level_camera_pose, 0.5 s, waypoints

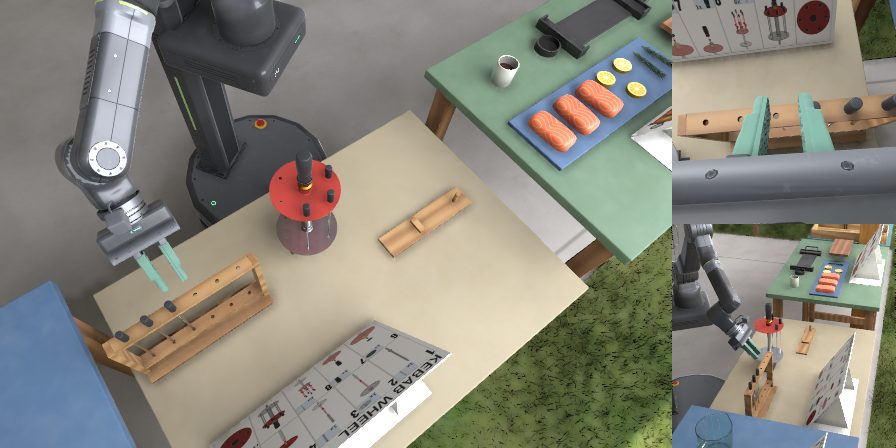R -249 715 253, 40 74 -54, -82 1 -58, 24. Base. Camera 1000, 3 89 45, 100 -3 0
R438679313540574446418501442024 B500500500

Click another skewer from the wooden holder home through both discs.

R433693307533574442413500451024
